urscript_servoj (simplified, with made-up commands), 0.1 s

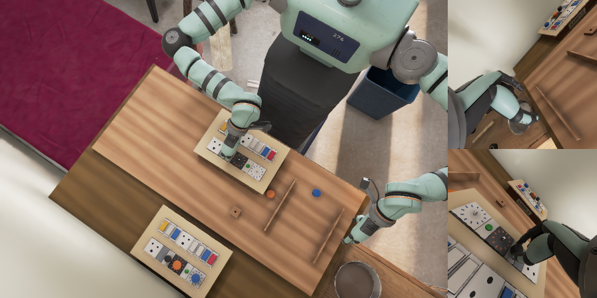R joints 72 42 -66 113 73 -107 117, 495 -59 90, 1 1 -100, 100 0 1, 6, tips 10 26 105, 16 52 105, 6 36 62. L joints 69 93 -63 114 88 -64 65, 512 350 170, 0 0 -100, -100 1 0, 36, tips 13 -6 104, 13 -73 105, 5 -37 63. Torso joints 253. Base. Camera 708 57 1107, -20 -13 -97, -55 83 0
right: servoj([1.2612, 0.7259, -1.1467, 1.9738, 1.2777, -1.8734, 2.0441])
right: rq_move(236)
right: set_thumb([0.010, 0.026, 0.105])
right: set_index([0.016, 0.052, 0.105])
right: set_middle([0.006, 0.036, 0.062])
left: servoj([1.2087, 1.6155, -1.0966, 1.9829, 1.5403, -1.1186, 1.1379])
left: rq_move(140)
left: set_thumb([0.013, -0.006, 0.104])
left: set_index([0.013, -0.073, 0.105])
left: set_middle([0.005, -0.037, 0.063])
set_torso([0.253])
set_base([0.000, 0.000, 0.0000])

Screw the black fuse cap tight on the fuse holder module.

right: servoj([1.2622, 0.7255, -1.1467, 1.9746, 1.2797, -1.8753, 2.0460])
right: rq_move(255)
right: set_thumb([0.016, 0.037, 0.101])
right: set_index([0.015, 0.041, 0.101])
left: servoj([1.2083, 1.6164, -1.0966, 1.9835, 1.5401, -1.1179, 1.1378])
left: set_middle([0.005, -0.036, 0.063])
